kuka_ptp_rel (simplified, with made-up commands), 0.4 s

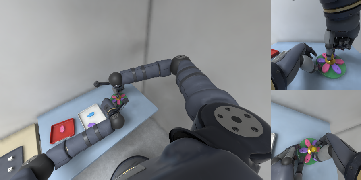R joints 77 41 -95 106 49 -81 95, 532 -167 52, -15 7 -99, 90 -39 -17, 10, tips 15 29 124, 15 64 125, 7 45 62, -10 42 56, -22 42 51. L joints 47 5 -90 95 -19 -89 129, 515 -113 34, 52 -40 -75, -82 -49 -31, 19, tips 15 -23 124, 15 -71 126, 7 -43 74, -10 -40 66, -21 -39 59. Torso joints 719. Base. Camera 115 -42 587, 55 -36 -75, -54 -84 0

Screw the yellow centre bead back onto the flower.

R: PTP_REL {A1 -3.86, A2 -9.57, A3 6.77, A4 -11.12, A5 8.07, A6 -22.09, A7 40.58}
R: GRIP(0.0)
L: PTP_REL {A1 -0.02, A2 -0.03, A3 -0.02, A4 -0.06, A5 -0.02, A6 0.02, A7 0.02}
L: GRIP(25.4)
